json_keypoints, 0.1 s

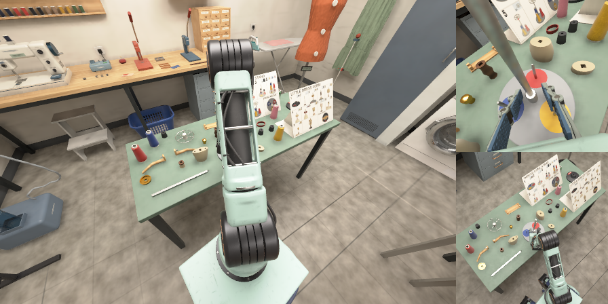R 468 -327 52, 47 -54 -70, -75 -66 0, 50. Base. Camera -17 87 704, 53 -41 -74, -61 -79 0
{"arm": {"points": [411.5, -262.0, 135.9, 494.3, -303.9, 52.1, 441.6, -350.1, 52.4]}, "base": [0.0, 0.0, 0.000]}

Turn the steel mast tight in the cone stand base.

{"arm": {"points": [410.7, -263.0, 136.0, 493.9, -304.3, 52.4, 441.4, -350.6, 52.2]}, "base": [-0.1, 0.0, 0.000]}
